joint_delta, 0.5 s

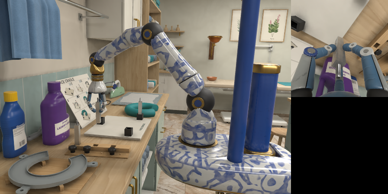R joints 13 34 -7 84 4 63 -113, 555 -157 141, 0 0 -100, -4 100 0, 19, tips 0 -18 145, 16 8 145, -15 8 146. Torso joints 590. Base. Camera 121 964 452, 16 -97 -20, -98 -17 2

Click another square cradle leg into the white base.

R608639499256508600428485t500506497i488495494m512495494 B500500500
